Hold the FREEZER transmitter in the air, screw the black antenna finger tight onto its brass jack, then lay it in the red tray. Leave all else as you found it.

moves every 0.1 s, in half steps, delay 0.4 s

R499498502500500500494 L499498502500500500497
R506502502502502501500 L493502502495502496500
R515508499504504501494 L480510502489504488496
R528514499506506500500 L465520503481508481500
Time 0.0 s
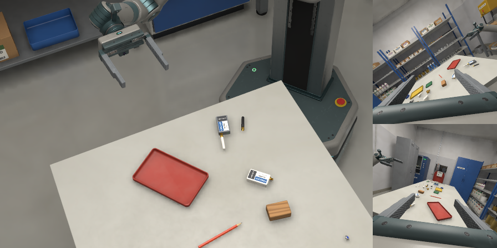C554 R447836532551507414415490449128e435882654 L605821478405507471477543587128e672878556

R539518496510510501494 L451528503473510472497
R546522494513512500500 L442534502468512469500
R549522493512512502494 L438538503468512464497
R549526493513512500500 L438538503468512464500
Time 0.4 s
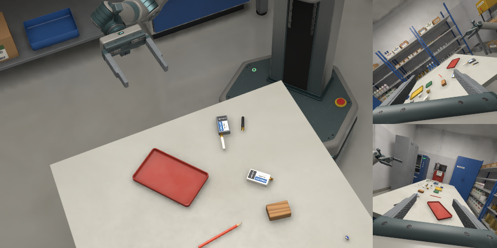C554 R449837531549509413414490450116e435882654 L603822478404511472481549585123e672877555

R548526495512512502494 L439538501468512464500
R548526495513512500500 L439538501466512464500
R548526495512512502494 L439538501465514465495e490478467
R550526495515512501500 L441538502465514465500e488480467
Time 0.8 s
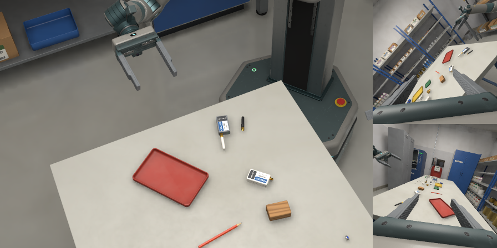C554 R457841530543516411411493456104e437884655 L593829478406524476497565576117e672874551

R551526493514512502494 L441536500467514466497e486478466
R549524493514512502500 L441536500468512464500e488474465
R548524495512512502494 L441536500466512464497e485474463
R548524495513512500500 L441536500466512464500
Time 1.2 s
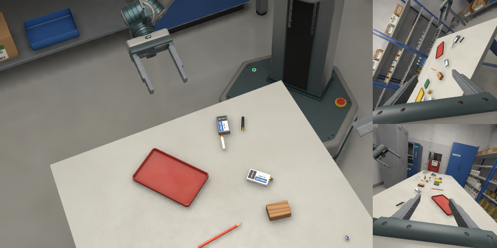C554 R465846529537523410408496462092e440887653 L582835477410538477517577561112e671870546

R548526495513512500494 L442536498465512465500
R548524495513512500500 L442536498467512466500
R548524495514512502494 L442536498465512465495
R548524495514512502500 L442534498465514465500
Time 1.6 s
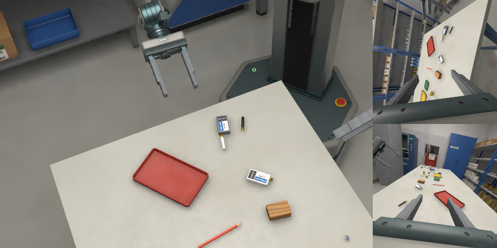C554 R473850527530530409405498468080e446890648 L572842477418552474538582543106e669866540

R548524495514512502494 L442532498466514464497
R549526497513512500500 L442532496468514464500
R549526497513512500494 L442532496468512464497
R549526497513512500500 L441532495467512466500
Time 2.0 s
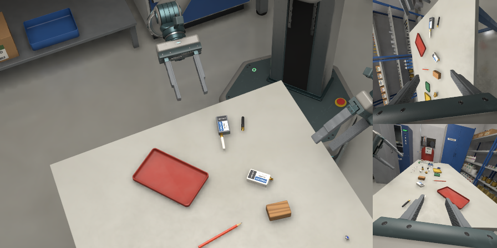C554 R482855526522538410403499476062e452892642 L562849476429563468559578521098e664862534

R550524495514512502494 L441532495465512465497
R548524495514512502500 L442532496465514465500
R548524495515512501494 L442530496465514465500
R547526497515512501500 L442530496465512465500
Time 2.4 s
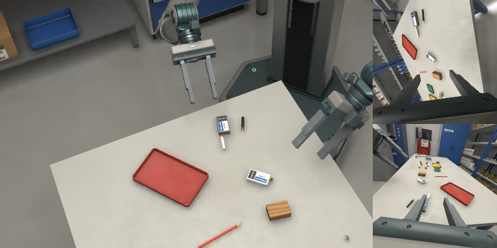C554 R489859525517544412402501482056e460895636 L553855474439569462573568505095e655860527

R549524497515512501494e526494458 L440530497465512465495
R552524496512512502500e457460457 L441530495466512464500
R550524495512512502495e393416448 L441528495466514464497
R546526496514512502500e371388437 L441528495468514464500
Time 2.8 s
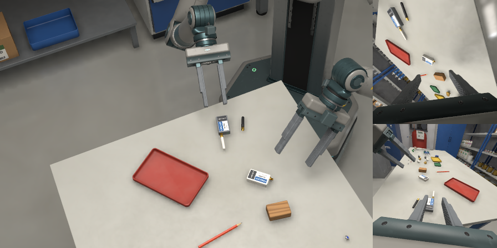C554 R497864523510551414401501489044e468896628 L543860473450572452585551487092e645860522

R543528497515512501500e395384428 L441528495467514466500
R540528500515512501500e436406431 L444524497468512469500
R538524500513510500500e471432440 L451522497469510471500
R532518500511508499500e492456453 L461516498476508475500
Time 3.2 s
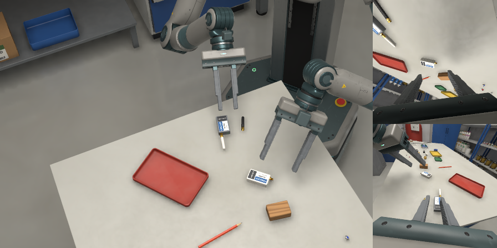C554 R506868522503557418400500496033e458886620 L534866472461571441592528472084e633860518

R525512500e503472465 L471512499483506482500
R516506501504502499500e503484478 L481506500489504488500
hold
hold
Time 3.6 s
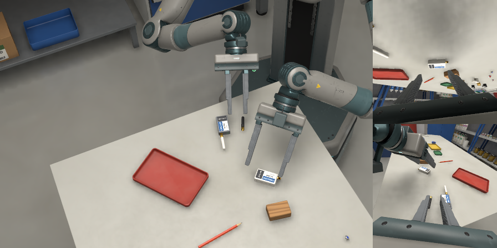C554 R513872521498562422400500503033e451874609 L525870471469566432593506464084e623860517

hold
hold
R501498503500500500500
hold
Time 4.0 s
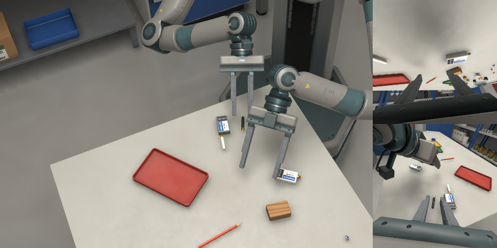C554 R515873521497564423400500504033e451872606 L523871470471565429592500462084e620860516

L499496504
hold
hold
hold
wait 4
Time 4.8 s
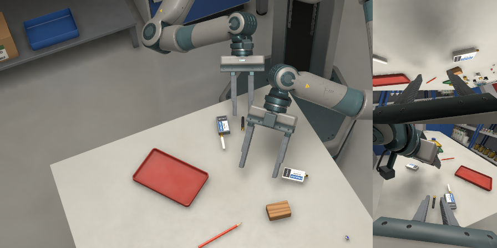C554 R515873521497564423400500504033e451872606 L523871471471565429592500462084e620860516

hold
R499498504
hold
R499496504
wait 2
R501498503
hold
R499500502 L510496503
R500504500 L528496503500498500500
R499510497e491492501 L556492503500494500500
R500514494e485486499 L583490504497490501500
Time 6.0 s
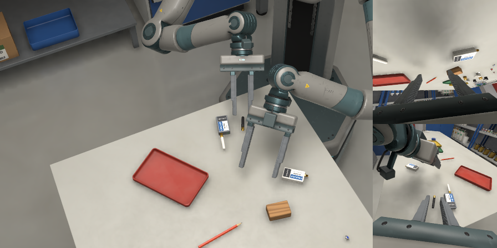C554 R515873522497564423400500504033e451872606 L523871471471565429592500462084e620860516

R499516491500502500500e482480498 L600490503497488501500
R499520491e482478496 L609494502498486499500
R498518493e484480497 L592508496500488500500
R497518495e484482497 L559530488
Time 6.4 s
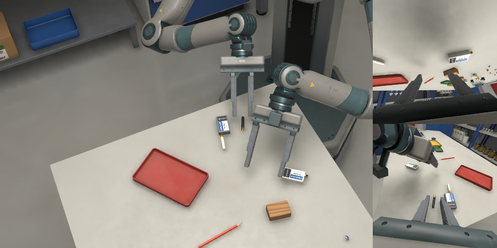C554 R515875521497564423400500504033e450871606 L530870471473564429593500464084e626860517

R499512496e488486498 L526544485
R499510496501500498500e490488499 L505544485
Re494490498 L497534489
R500504500 L498524493
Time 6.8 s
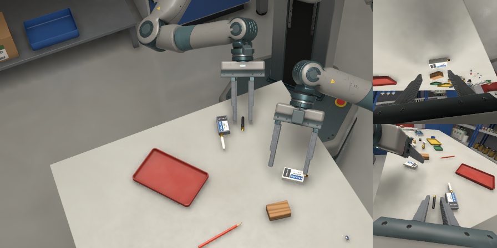C554 R515878519496564423400500505033e448868606 L545872470477564427595500470084e640859520

R499502502500500500500 L497514497
R499500502
hold
hold
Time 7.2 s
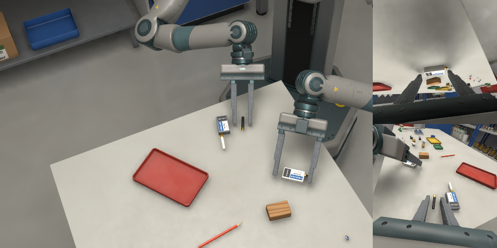C554 R515879518496564424400500505033e446866605 L546878468478564426596500471084e641861522

R499500502500500500467 L499498502500500500460
L499498502500500500460
L499498502500500500460
L499498502500500500490
L499498502500500500490
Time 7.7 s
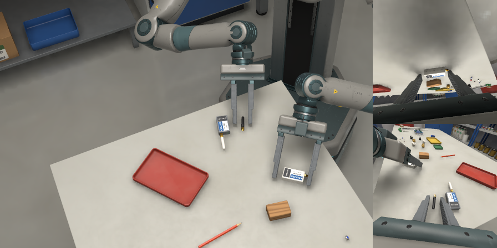C554 R515879518496564424400500505033e446866605 L546879467477564426596500471084e641862522

L499498502500500500490
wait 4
R497476501501498503500 L499474504497502497500
R496452499500494506500 L494452504496504494500
R493436496499484515500 L486444510490512486500
R487440494498476525500 L478452516484520478500
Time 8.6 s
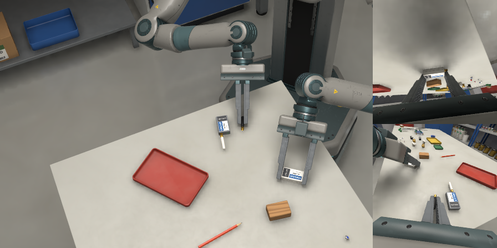C554 R515879518496564423400500505007e446866605 L546879467477564427596500471059e641862522

R484448493498470531500 L472466520480524470500
R482458490498466533500 L470474522476526469500
R482464490498466533500 L470480522477526467500
R484466491498464531500e455432502 L468484521476528469500
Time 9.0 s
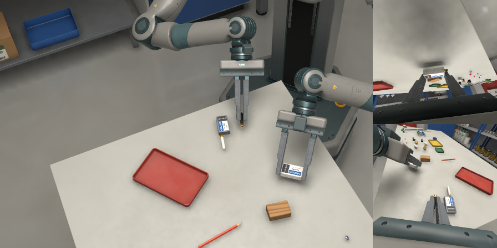C554 R514872517497564423400493498007e444859602 L544872468477562425594493466059e639859519

R484466491498464531500 L468484521478528470500
R484466491498464533500 L468484521476528469500
R482466490498466533500 L469484524477528467500e482476484
R482468492498466533500 L469484524477528467500
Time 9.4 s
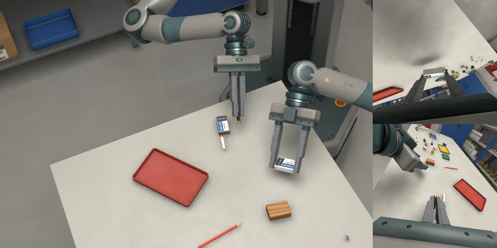C554 R511865515500563422406474479007e437849601 L539869471477556421584471454059e635856517

R482468492498466533500 L469486524479528468500
R484468491498466533500 L468486521479528468500
R484466491498464533500 L468486521478528470500
R484466491498464533500 L468484521476528469500
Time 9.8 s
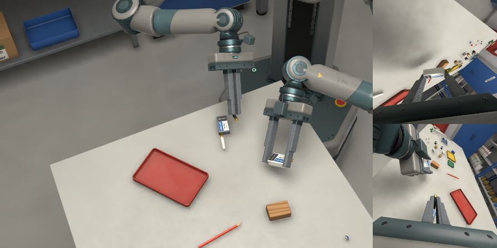C554 R508860513504562422418457462007e431838601 L534867475473550418569450447059e633853514

R484466493498464533500 L467486523476528469500
R484468493498466533500 L467484525477528467500
R482468490498466533500 L467486525479528468500
R482468490498466533500 L467486523478528470500e483470486
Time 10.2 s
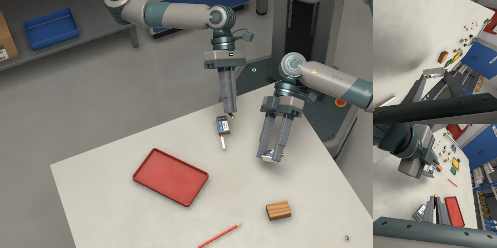C554 R505854511508562422440440446007e426828603 L528864478468544416546430445059e630849512

R484468491498466533500 L467486523476528469500
R484468493498466533500e489434509 L469486524476528469500
R484466491498466533500 L469486524477528467500
R484466493497464535500 L469486524479528468500
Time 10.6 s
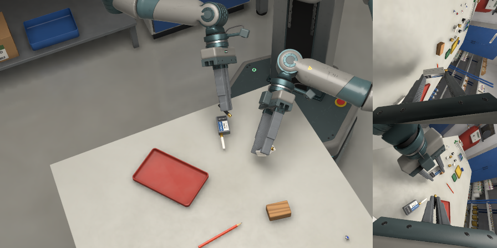C554 R502850509511563423461431438007e423818605 L523863481463540416527418449059e627846510

R484468493498464533500 L467486523479528468500
R482468492500466534500 L467488525479528468500
R484468493498466533500 L467488525476528469500
R484468491498466533500 L469488525476528469500
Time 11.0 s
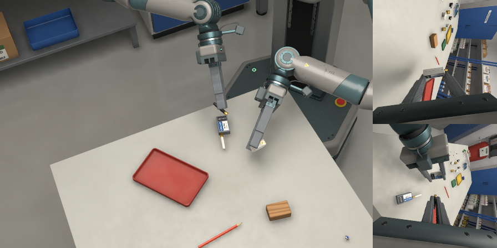C554 R500845508514564425488425434007e421807607 L518861485457537418503409458059e625841508

R484468493497466535500 L469488525476528469500e481460487
R482468490497466535500 L469486525476528469500e481458487
R482468492497466535500 L469488525479528468500
R484468493498466533500 L469488525479528468500
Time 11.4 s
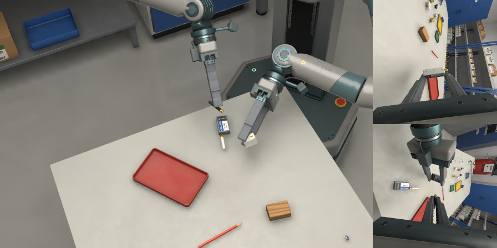C554 R497840506516566427516425436007e420798608 L512859488450535420480406471059e622836506

R484470493500466534500 L469488525479528468500
R486474491498466533500 L469488525478526470500
R495486490499470529500 L471490524480524472500
R505498491498474525500 L474492521481522475500
